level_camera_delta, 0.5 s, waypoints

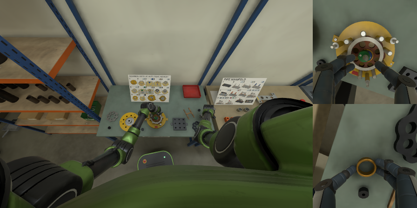R 486 991 426, -2 100 -1, -85 -2 -53, 40, tips 0 -27 144, 12 30 147, -12 30 147. L -4 914 393, 0 100 0, 94 0 34, 43, tips 0 30 145, 12 -29 147, -12 -29 147. Base. Head -11 60. Camera 1828, 0 87 50, 100 0 0

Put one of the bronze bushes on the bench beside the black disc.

R500483499500500500512t500490501i500505500m500508500 L500513501500501500499t500500500i500499500m500500500 B500500500
